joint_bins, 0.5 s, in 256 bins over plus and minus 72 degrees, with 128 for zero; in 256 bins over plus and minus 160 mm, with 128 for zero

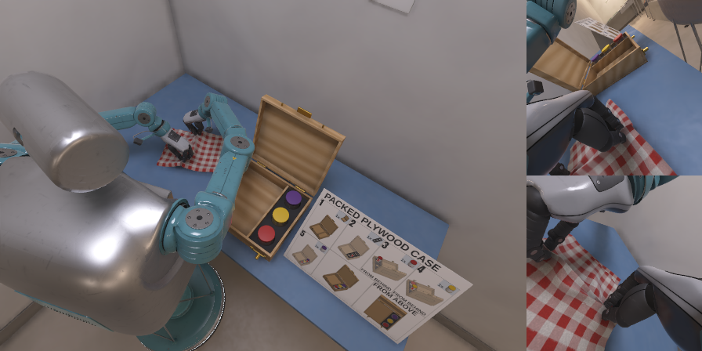R joints 79 1 -81 43 102 -56 -62, 581 52 45, 8 2 -100, -1 100 2, 0, tips 15 33 125, 21 48 125, 4 48 125. L joints 61 32 -68 100 81 -62 -33, 436 39 45, 0 -3 -100, -1 100 -3, 0, tips 15 -35 124, 21 -49 125, 4 -49 125. Torso joints 298. Base. Camera -95 -396 922, 53 11 -84, 28 -96 6

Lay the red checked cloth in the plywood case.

139 145 122 164 120 132 164 0 128 128 128 128 128 128 128 128 128 135 133 132 145 129 122 131 0 128 127 128 128 128 127 128 129 128 128 128 128 128
